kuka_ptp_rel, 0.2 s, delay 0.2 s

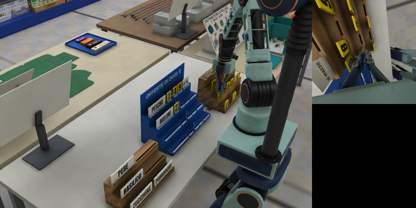R joints 50 30 0 118 0 32 -139, 305 -325 109, 0 0 -100, -100 1 0, 4. Torso joints 400. Base. Camera -241 1077 1049, 46 -68 -57, -83 -56 1

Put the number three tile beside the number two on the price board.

PTP_REL {A1 -2.47, A2 -3.84, A3 -1.81, A4 1.12, A5 1.20, A6 2.76, A7 -0.13}
GRIP(0.0)
